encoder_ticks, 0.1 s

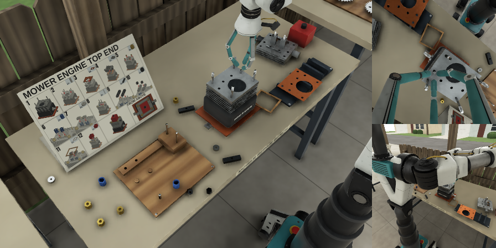R joints 104 47 -109 119 93 -78 -19, 522 -175 191, 0 0 -100, 2 100 0, 16, tips 0 -15 199, 12 7 199, -13 7 200. Torso joints 396. Base. Camera 81 656 1024, 40 -48 -79, -77 -64 0
3228,2585,811,3398,3104,1163,1830,16,0,-15,199,12,7,199,-13,7,200,396,0,0,2048

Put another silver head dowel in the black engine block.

3265,2588,841,3397,3154,1122,1821,17,0,-15,199,12,7,199,-12,7,199,396,0,0,2048
